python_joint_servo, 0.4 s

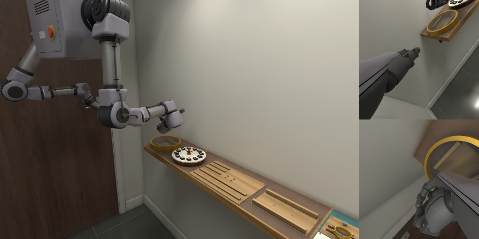R joints -14 7 104 69 -63 82, 404 -97 147, 27 94 19, 37 8 -93, 0, tips 15 40 108, 21 50 109, 5 44 68, -12 41 60, -27 39 55. L joints -40 10 131 27 -58 -33, 242 241 109, 1 0 -100, -82 57 0, 29, tips 56 -104 75, 30 -143 96, 5 -153 102, -20 -145 97, -44 -123 85. Torso joints 660. Base. Camera -411 -854 466, 77 58 -28, 61 -80 0
right.servo_j([-0.237, 0.115, 1.807, 1.205, -1.092, 1.433])
right.gripper.move(0.000)
right.move_thumb(0.015, 0.040, 0.108)
right.move_index(0.021, 0.050, 0.109)
right.move_middle(0.005, 0.044, 0.068)
right.move_ring(-0.012, 0.041, 0.060)
right.move_little(-0.027, 0.039, 0.055)
left.servo_j([-0.690, 0.179, 2.285, 0.476, -1.020, -0.581])
left.gripper.move(0.029)
left.move_thumb(0.056, -0.104, 0.075)
left.move_index(0.030, -0.143, 0.096)
left.move_middle(0.005, -0.153, 0.102)
left.move_ring(-0.020, -0.145, 0.097)
left.move_little(-0.044, -0.123, 0.085)
torso.move(0.660)
base.move(0.000, 0.000, 0.000)

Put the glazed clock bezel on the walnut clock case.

right.servo_j([-0.235, 0.107, 1.805, 1.200, -1.094, 1.431])
right.move_thumb(0.015, 0.041, 0.107)
right.move_index(0.021, 0.048, 0.108)
right.move_middle(0.005, 0.044, 0.067)
right.move_little(-0.028, 0.039, 0.055)
left.servo_j([-0.690, 0.193, 2.285, 0.479, -1.015, -0.571])
left.move_thumb(0.055, -0.104, 0.075)
left.move_index(0.030, -0.143, 0.097)
left.move_middle(0.005, -0.153, 0.103)
base.move(-0.024, -0.064, -0.131)
